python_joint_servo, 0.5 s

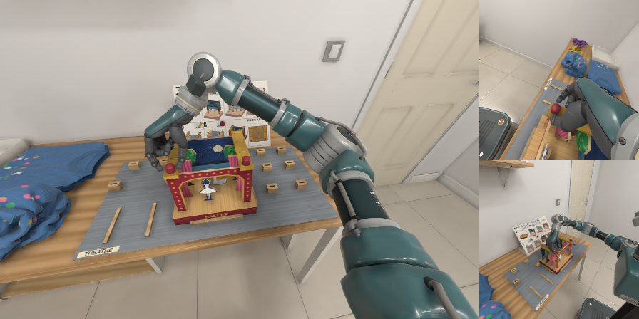R joints 88 29 -64 88 117 -84 -13, 479 42 224, -32 8 -94, 14 99 4, 16, tips 15 25 124, 16 69 125, 6 44 74, -10 41 66, -21 40 59. Torso joints 547. Base. Head -17 40. Camera 136 -27 498, 73 -22 -64, -29 -96 0
arm.servo_j([1.542, 0.499, -1.120, 1.529, 2.044, -1.458, -0.224])
arm.gripper.move(0.016)
arm.move_thumb(0.015, 0.025, 0.124)
arm.move_index(0.016, 0.069, 0.125)
arm.move_middle(0.006, 0.044, 0.074)
arm.move_ring(-0.010, 0.041, 0.066)
arm.move_little(-0.021, 0.040, 0.059)
torso.move(0.547)
base.move(0.000, 0.000, 0.000)
head.move(-0.296, 0.692)

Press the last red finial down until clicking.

arm.servo_j([1.592, 0.563, -1.143, 1.736, 1.850, -1.340, -0.220])
arm.move_thumb(0.015, 0.026, 0.124)
arm.move_index(0.015, 0.068, 0.125)
arm.move_little(-0.021, 0.039, 0.060)
head.move(-0.294, 0.692)
